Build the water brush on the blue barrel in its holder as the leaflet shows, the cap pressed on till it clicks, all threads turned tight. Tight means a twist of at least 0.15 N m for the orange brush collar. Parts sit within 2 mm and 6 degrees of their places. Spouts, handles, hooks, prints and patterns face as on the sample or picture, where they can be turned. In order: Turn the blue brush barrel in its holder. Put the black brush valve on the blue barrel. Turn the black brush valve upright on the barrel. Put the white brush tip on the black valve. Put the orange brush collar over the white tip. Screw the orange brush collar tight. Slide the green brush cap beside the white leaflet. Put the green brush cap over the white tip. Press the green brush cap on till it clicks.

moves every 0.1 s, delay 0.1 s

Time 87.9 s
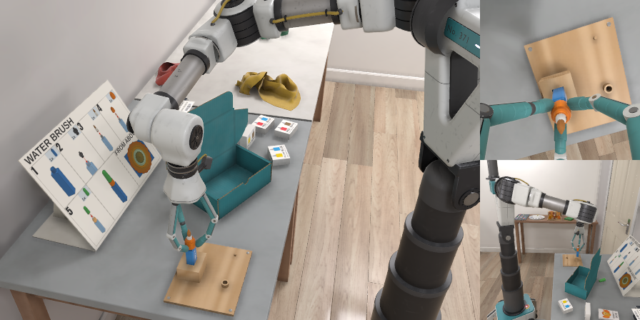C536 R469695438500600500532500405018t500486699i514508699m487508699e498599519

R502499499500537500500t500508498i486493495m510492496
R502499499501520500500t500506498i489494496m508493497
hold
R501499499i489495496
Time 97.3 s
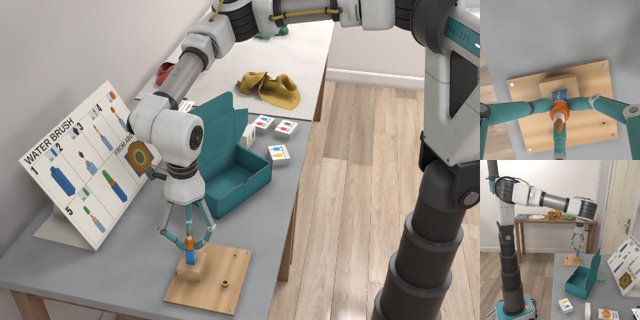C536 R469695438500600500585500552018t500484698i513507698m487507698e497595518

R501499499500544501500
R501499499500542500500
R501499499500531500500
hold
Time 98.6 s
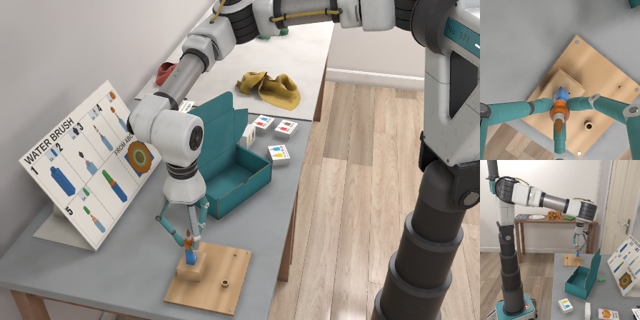C536 R469695438500600500599500485018t500484698i513507698m487507698e497597519

R502499500500532500500
R501499500500539500500e501501502
R501499499501542500500
R501498499501544500500
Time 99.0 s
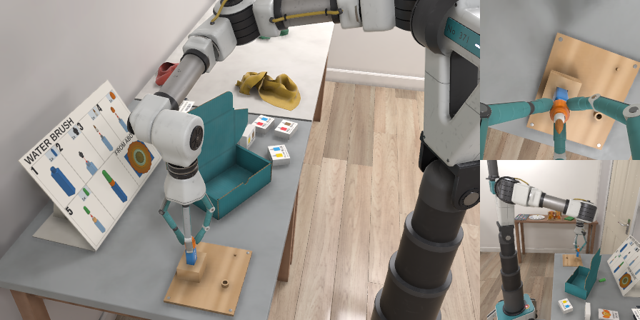C536 R469695438500600500586500449018t500484698i513507698m487507698e497598519

R501499499500544500500
R501499499500544501500
R501499500500544501500
R501498499500544501500
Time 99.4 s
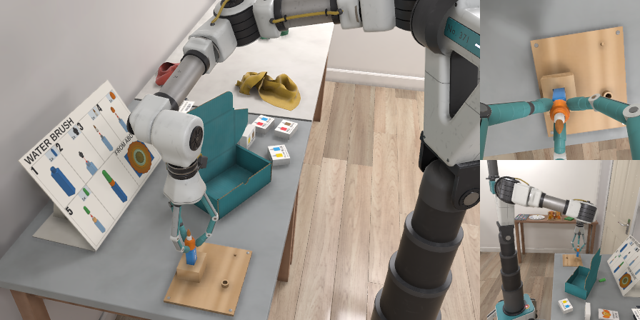C536 R469695438500600500552500414018t500484698i513507698m487507698e498599519

R501499499500542500500
R501499499500530500500
R501499500500517500500
hold
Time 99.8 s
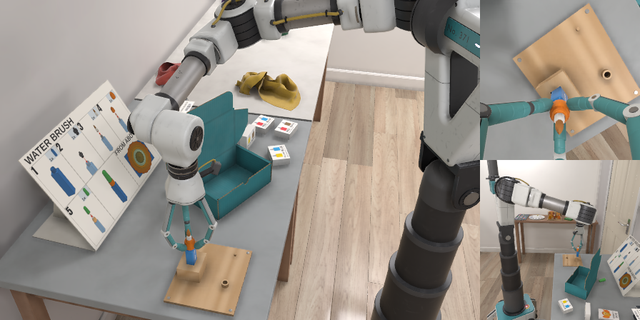C536 R469695438500600500517500401018t500484698i513507698m487507698e498600519

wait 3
Rt500505499i493497498m507495498
Rt500501500i500500501m500500501
Rt500499500i501500500m499500500
Rt500498500i501501500m499500500
Ri501501499m498501499
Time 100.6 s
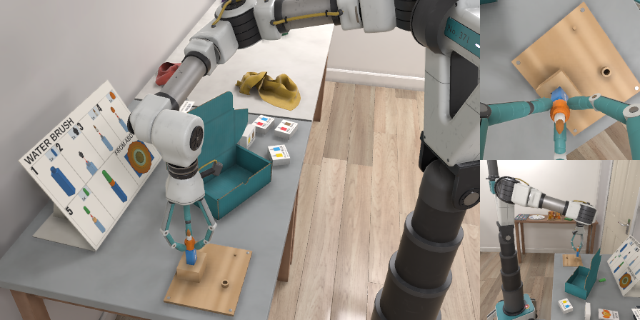C536 R469695438500600500515500401023t500482699i515508699m485508699e498600519

Rt500498500
Rt500499500i501501500
Rt500499500i502501500m498501500
R502498499500493500500t500498501i502501501m498501501
R502498499500479500500i502501501m498501501
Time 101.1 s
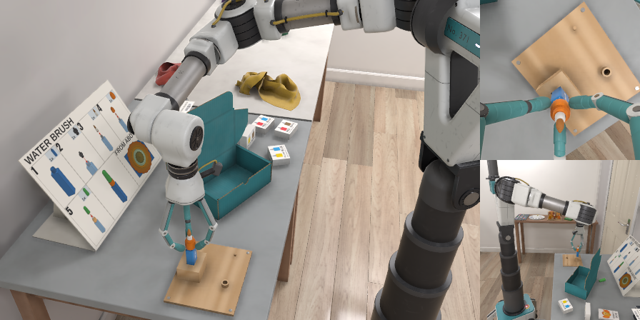C536 R469695438500600500517500401027t500480699i517510699m482510699e498600519

R501498499500463500500e498494499
R501499499500448500500t500499500i501501500
R501499499500438500500
R502499499500433500500
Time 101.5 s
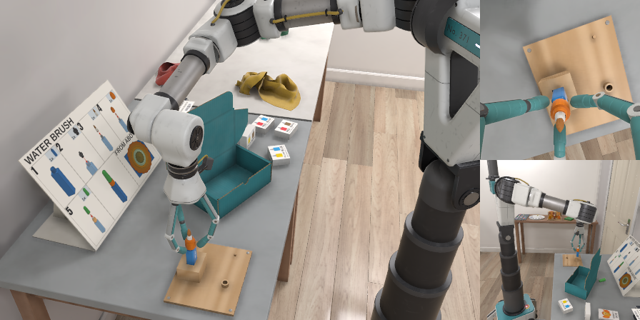C536 R469695438500600500561500421031t500478700i519511699m481510699e498598519

R501498499500431500500
R501498499500430500500
R501499499500430500500
R501499500500429500500e498493499
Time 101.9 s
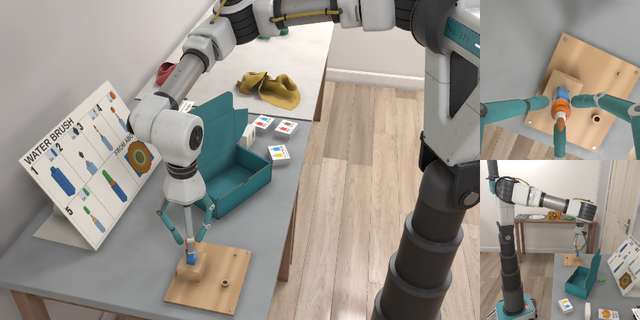C536 R469695438500600500599500486031t500478700i519511699m481510699e497597519

R502499500500429500500
R501498500500429500500
R501498499500430500500
R501498499500430500500
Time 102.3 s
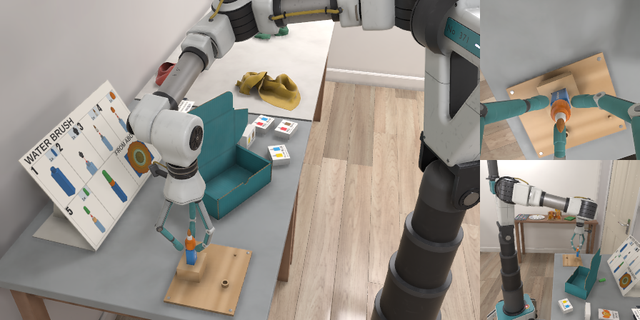C536 R469695438500600500580500560031t500478700i519511699m481510699e497595518

R501499499500430500500
R502499500500430500500
R502499500500430500500
R501498499500430500500e499494500
